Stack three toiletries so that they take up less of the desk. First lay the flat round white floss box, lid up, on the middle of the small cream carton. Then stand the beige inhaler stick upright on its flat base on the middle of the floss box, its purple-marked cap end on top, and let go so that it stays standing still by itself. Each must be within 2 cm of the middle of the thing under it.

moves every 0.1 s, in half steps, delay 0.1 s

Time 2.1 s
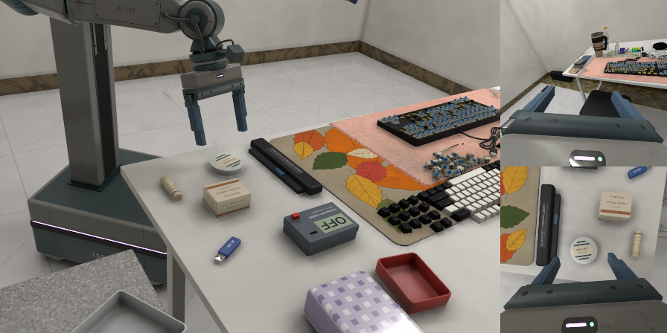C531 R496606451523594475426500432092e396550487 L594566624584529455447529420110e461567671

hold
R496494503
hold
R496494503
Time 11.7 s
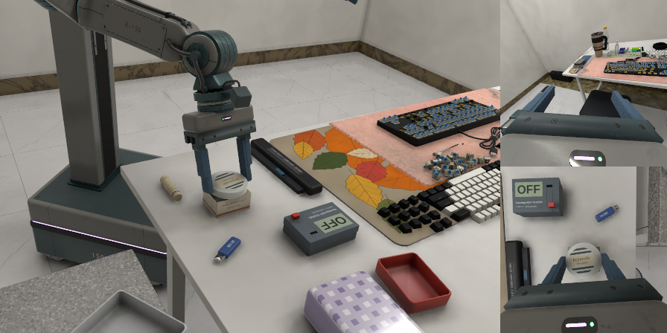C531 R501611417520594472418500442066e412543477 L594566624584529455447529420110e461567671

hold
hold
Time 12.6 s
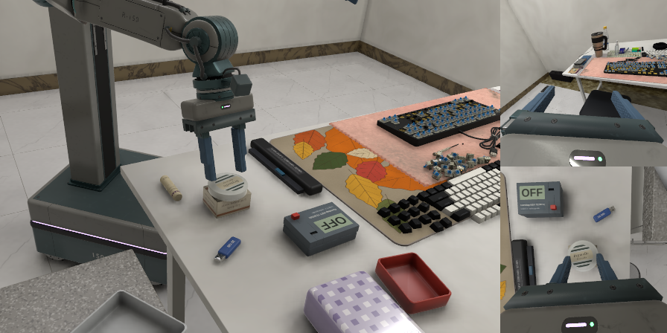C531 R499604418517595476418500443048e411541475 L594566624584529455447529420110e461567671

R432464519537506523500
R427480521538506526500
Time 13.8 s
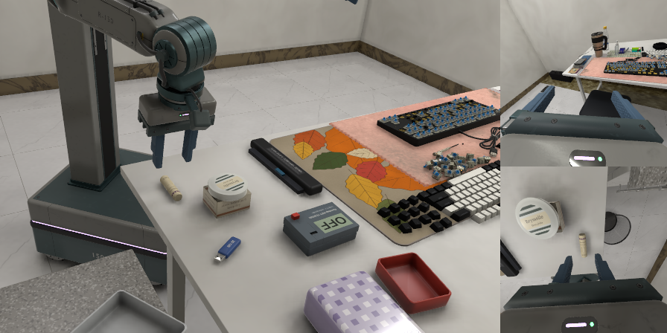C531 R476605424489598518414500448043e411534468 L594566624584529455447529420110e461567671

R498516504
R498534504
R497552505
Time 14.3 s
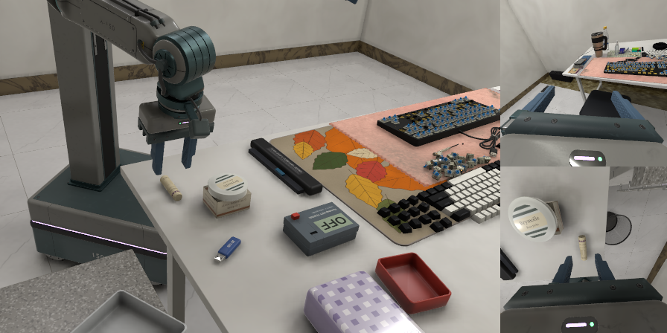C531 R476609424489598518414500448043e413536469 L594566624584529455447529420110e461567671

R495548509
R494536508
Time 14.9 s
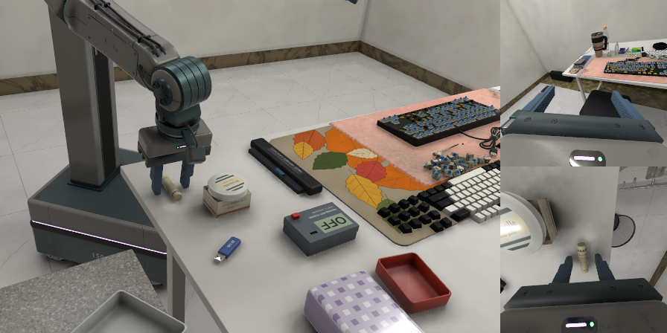C531 R475620425489598518414500449043e416539473 L594566624584529455447529420110e461567671

R499498502500500500470
R499496502
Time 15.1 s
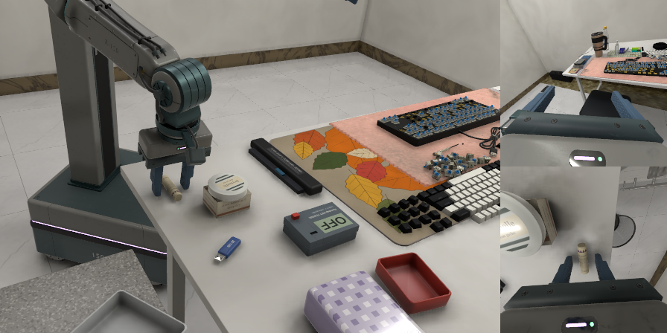C531 R475620425489598518414500449043e416539473 L594566624584529455447529420110e461567671

hold
hold
hold
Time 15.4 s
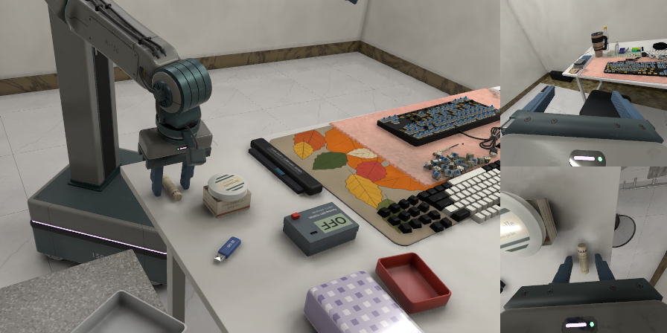C531 R475620425489598518414500449037e416539473 L594566624584529455447529420110e461567671

hold
hold
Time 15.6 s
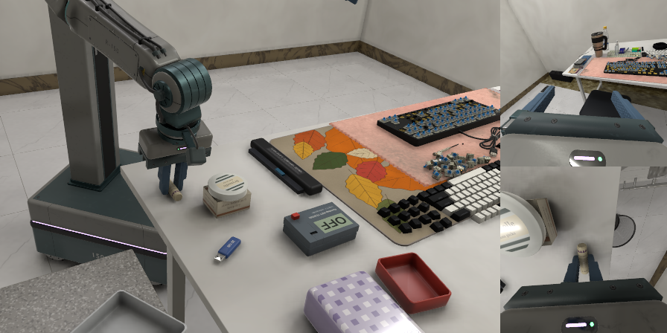C531 R475620425489598518414500449016e416539473 L594566624584529455447529420110e461567671

R499496502500500500496
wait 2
R497478501496500496500
R497460501490498493500
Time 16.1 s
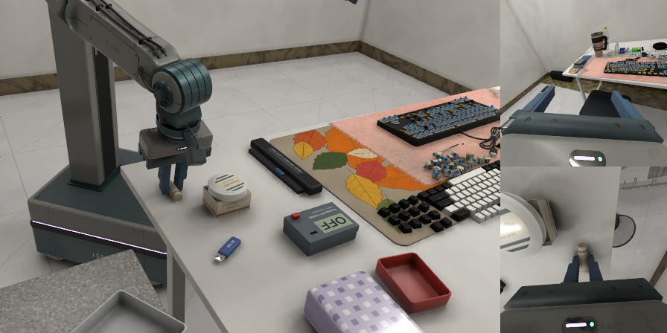C531 R475620425489598518414500449016e416539473 L594566624584529455447529420110e461567671

R497446501482498487500
R496444503475498483500
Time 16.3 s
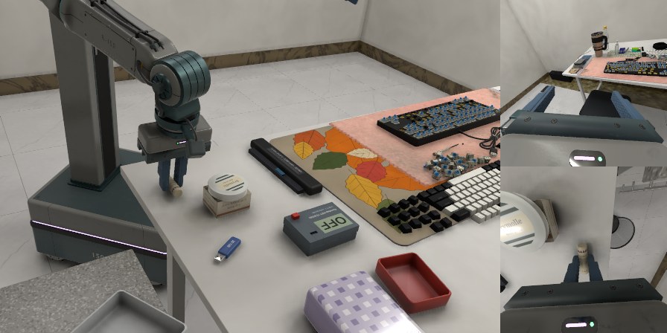C531 R475617425491599515414500449016e413539472 L594566624584529455447529420110e461567671

R497442501471498478500
R501442503466498474500
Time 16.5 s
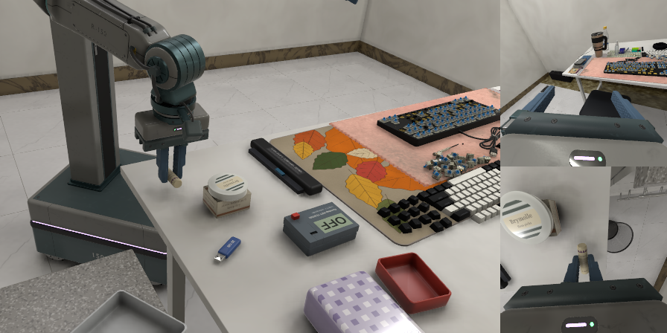C531 R475613425496600507414500448016e406537471 L594566624584529455447529420110e461567671

R503444504463498472500
R503446504461498471500
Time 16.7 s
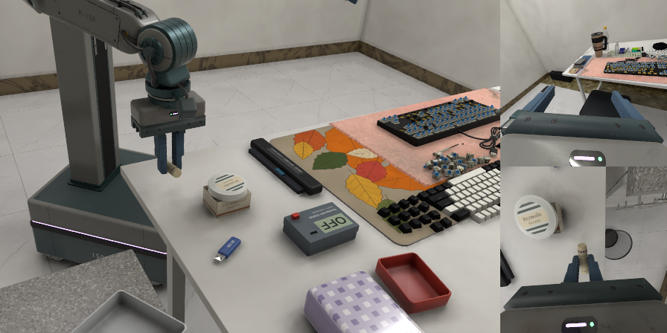C531 R475608425503600497415501448016e398534469 L594566624584529455447529420110e461567671

R505450503461498471500
R509452500461498471500
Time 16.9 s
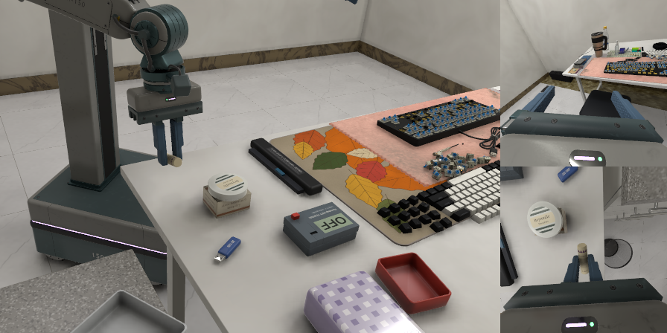C531 R475604425511598486415502447016e390530467 L594566624584529455447529420110e461567671

R514454498461496471500
R517458497461496471500
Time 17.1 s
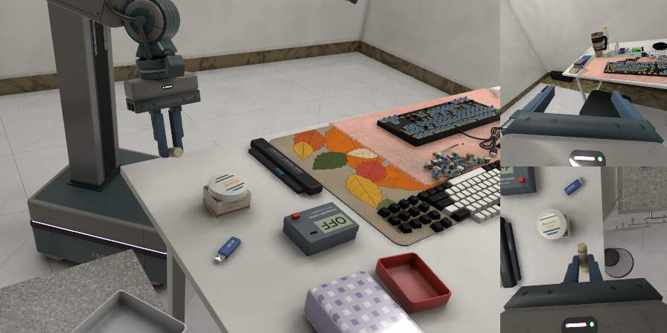C531 R476601424518595475415502447016e384526466 L594566624584529455447529420110e461567671

R522460496458496472500
R525464495458498472500
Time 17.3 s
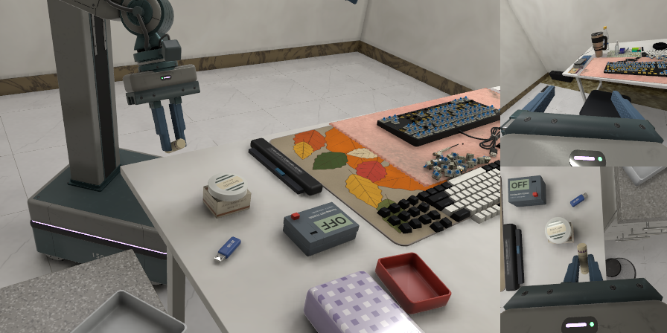C531 R477598424526590465416503445016e380523465 L594566624584529455447529420110e461567671

R529468492458498472500
R532474489458498472500
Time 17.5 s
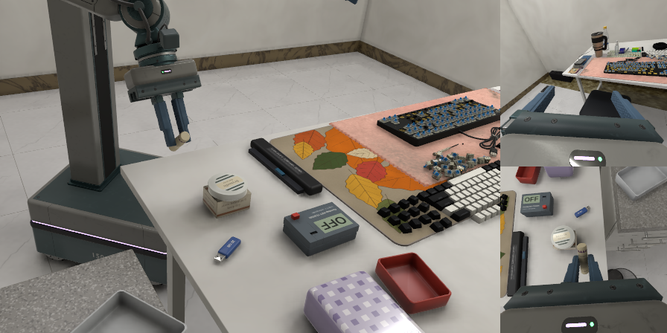C531 R480595423532583455417503445016e378522466 L594566624584529455447529420110e461567671

R537480489458498472500
R538484488458498472500
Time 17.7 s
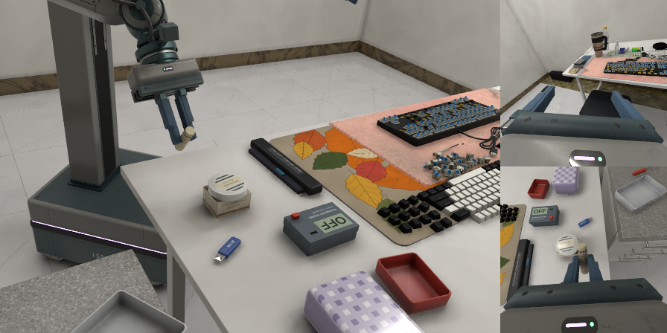C531 R482593422539575446417502444016e376525468 L594566624584529455447529420110e461567671

R540488487458500472500
R542490488458500472500
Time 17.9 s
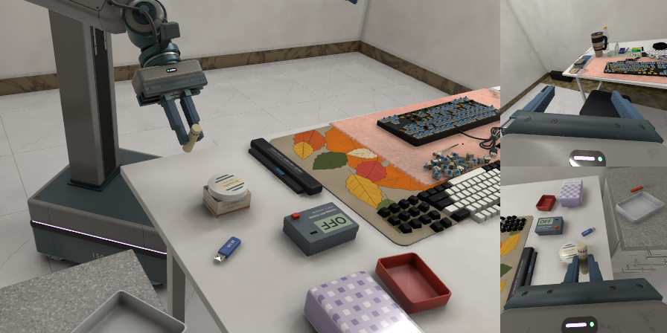C531 R486592421544565439418502443016e376529472 L594566624584529455447529420110e461567671

R545494487458500472500
R545498487457498474500
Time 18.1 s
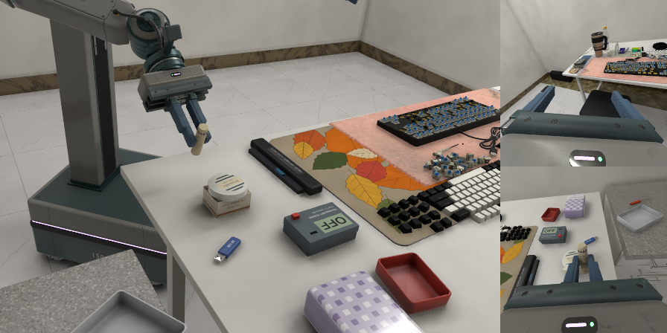C531 R489592419549554432418502443016e377535477 L594566624584529455447529420110e461567671

R545504487459498475500
R544510489462500478500
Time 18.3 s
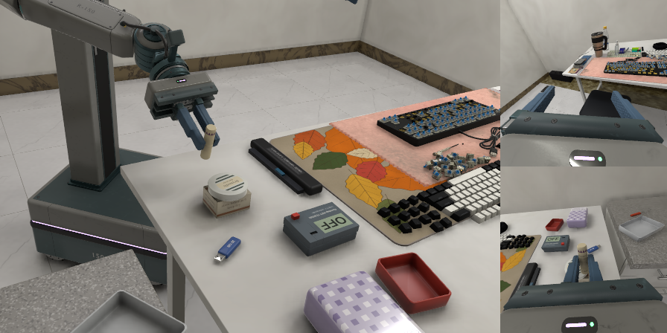C531 R493592418552542426418502443016e380541482 L594566624584529455447529420110e461567671

R540518491467500481500
R534526495474500485500
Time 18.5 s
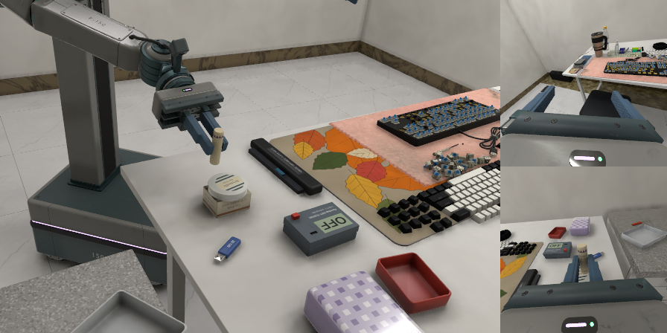C531 R496593417555531422418501443016e384547487 L594566624584529455447529420110e461567671

R524530497
R516528499491498495500
